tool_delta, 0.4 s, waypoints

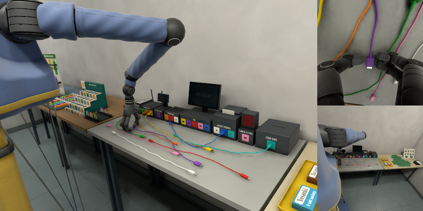R -229 564 1302, -7 100 4, -54 0 -84, 30, tips 0 -27 158, 15 26 160, -15 25 160. Base. Camera 570, -3 31 95, 100 9 0

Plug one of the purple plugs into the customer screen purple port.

R499500505500499500499t500499500i500501500m500501500 B500500500
